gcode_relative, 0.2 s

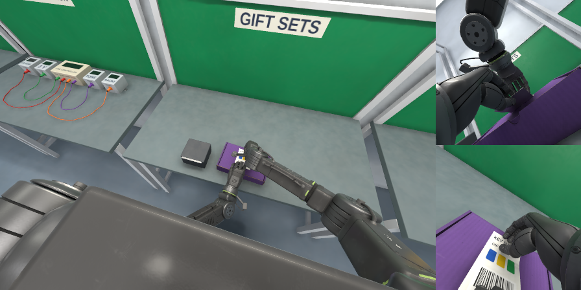R 531 6 67, 12 20 -97, 99 -6 11, 11, tips 13 28 104, 18 52 105, 4 52 105, -11 53 102, -23 55 92. L 445 -1 81, 88 -11 -46, -46 6 -89, 1, tips 11 -31 105, 17 -44 105, 3 -45 105, -11 -42 102, -23 -41 91. Base. Head 17 57. Camera 116 20 745, 52 16 -84, 29 -96 0

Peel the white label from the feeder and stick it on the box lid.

T1 G91 G1 X0.0 Y0.0 Z0.0 A0.0 B0.0 C0.0 S15.7
T1 M100 (thumb) -0.4 -1.1 0.2
T2 G91 G1 X-2.4 Y0.4 Z0.5 A0.0 B0.0 C0.0 S8.0
T2 M100 (thumb) 0.2 4.4 0.1
T2 M100 (index) 0.0 -4.9 -0.2
T2 M100 (middle) 0.0 -4.2 0.1
T2 M100 (ring) 0.0 -6.8 0.0
T2 M100 (little) -0.5 -5.7 -0.1
